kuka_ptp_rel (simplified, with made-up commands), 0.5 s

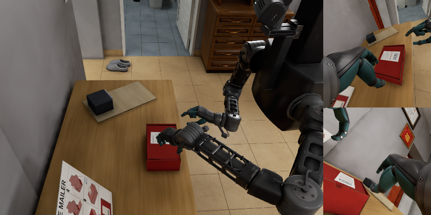R joints -3 23 -62 126 -86 -87 76, 392 -97 152, 78 -31 -55, 51 -20 84, 28, tips 15 17 124, 15 77 126, 7 44 74, -10 40 66. L joints 83 53 -87 108 95 -50 -4, 509 100 201, -9 -11 -99, -53 84 -4, 60, tips 15 -9 124, 21 -84 126, 4 -85 126, -13 -85 122. Torso joints 278. Base. Camera 710 764 1017, -16 -73 -66, -98 18 5

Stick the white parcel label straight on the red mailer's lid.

R: PTP_REL {A1 0.14, A2 -0.09, A3 0.15, A4 0.04, A5 0.19, A6 0.10, A7 -0.18}
R: GRIP(28.8)
L: GRIP(60.3)
